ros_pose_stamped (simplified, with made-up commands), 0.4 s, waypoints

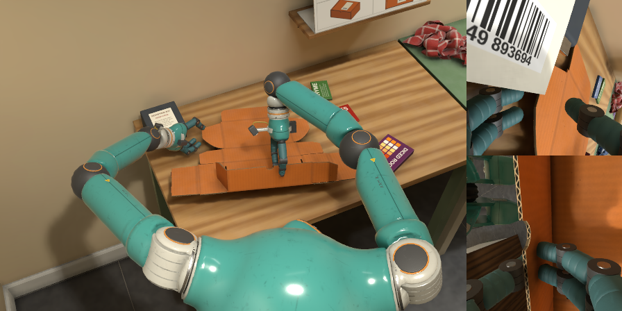R 449 26 167, -53 -10 -84, 82 18 -54, 0, tips 0 -15 145, 12 0 145, -12 0 145. L 659 294 51, 64 -49 -59, 47 -36 80, 38, tips 0 28 145, 12 -27 146, -12 -27 146. Base. Camera -506 47 1364, 64 7 -77, 9 -100 -2
right_pose: {position: {x: 0.4486, y: 0.0260, z: 0.1674}, orientation: {x: -0.604, y: -0.745, z: 0.216, w: 0.184}}
right_gripper: {position: 0.0000}
right_thumb: {thumb_x: 0.0000, thumb_y: -0.0146, thumb_z: 0.1448}
right_index: {index_x: 0.0115, index_y: 0.0004, index_z: 0.1451}
right_middle: {middle_x: -0.0115, middle_y: 0.0002, middle_z: 0.1449}
left_pose: {position: {x: 0.6593, y: 0.2936, z: 0.0511}, orientation: {x: 0.799, y: 0.397, z: 0.198, w: 0.405}}
left_gripper: {position: 0.0376}
left_thumb: {thumb_x: 0.0000, thumb_y: 0.0279, thumb_z: 0.1454}
left_index: {index_x: 0.0115, index_y: -0.0266, index_z: 0.1463}
left_middle: {middle_x: -0.0115, middle_y: -0.0269, middle_z: 0.1463}
base: {forward: 0.0000, left: 0.0000, turn_left: 0.000}

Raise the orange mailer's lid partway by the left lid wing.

right_pose: {position: {x: 0.4498, y: 0.0249, z: 0.1710}, orientation: {x: -0.603, y: -0.744, z: 0.220, w: 0.187}}
right_thumb: {thumb_x: 0.0000, thumb_y: 0.0068, thumb_z: 0.1337}
right_index: {index_x: 0.0115, index_y: -0.0151, index_z: 0.1366}
right_middle: {middle_x: -0.0115, middle_y: -0.0146, middle_z: 0.1369}
left_pose: {position: {x: 0.6804, y: 0.2540, z: 0.0453}, orientation: {x: 0.800, y: 0.396, z: 0.200, w: 0.405}}
left_gripper: {position: 0.0389}
left_thumb: {thumb_x: 0.0000, thumb_y: 0.0286, thumb_z: 0.1456}
left_index: {index_x: 0.0115, index_y: -0.0276, index_z: 0.1464}
left_middle: {middle_x: -0.0115, middle_y: -0.0278, middle_z: 0.1462}
base: {forward: -0.0001, left: 0.0001, turn_left: 0.000}
